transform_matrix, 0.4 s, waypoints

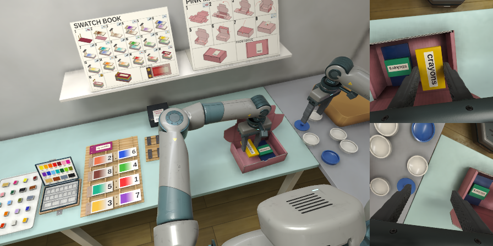R 610 -403 981, 5 0 -100, -35 94 -1, 84. L 567 -120 878, 0 0 -100, -15 99 0, 50. Base. Camera -21 195 1763, 67 -3 -75, -13 -99 -7
right matrix: -0.935 -0.351 0.053 0.610 -0.352 0.936 0.005 -0.403 -0.052 -0.014 -0.999 0.981; gripper: 0.084
left matrix: -0.989 -0.150 -0.002 0.567 -0.150 0.989 0.001 -0.120 0.001 0.001 -1.000 0.878; gripper: 0.050
base: 0.000 0.000 0.000

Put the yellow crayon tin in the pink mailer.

right matrix: -0.935 -0.350 0.056 0.610 -0.350 0.937 0.009 -0.402 -0.056 -0.011 -0.998 0.981
left matrix: -0.989 -0.149 0.002 0.570 -0.149 0.989 0.000 -0.120 -0.002 -0.001 -1.000 0.805; gripper: 0.045
